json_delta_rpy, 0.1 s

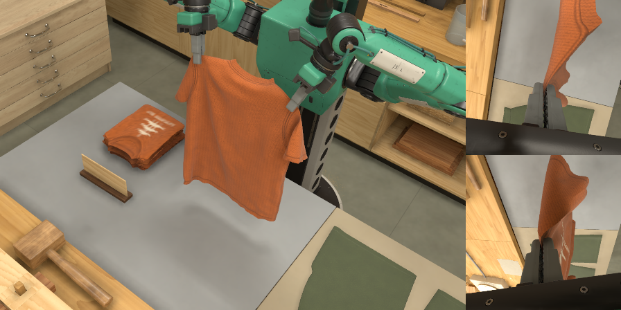R 562 -91 531, 26 28 -92, -96 -1 -27, 3. L 563 194 534, 27 -28 -92, -96 -1 -28, 3. Base. Camera 1434 567 1304, -60 -36 -72, -58 81 8

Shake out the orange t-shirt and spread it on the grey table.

{"right": {"grip": 0.00}, "left": {"grip": 0.05}}
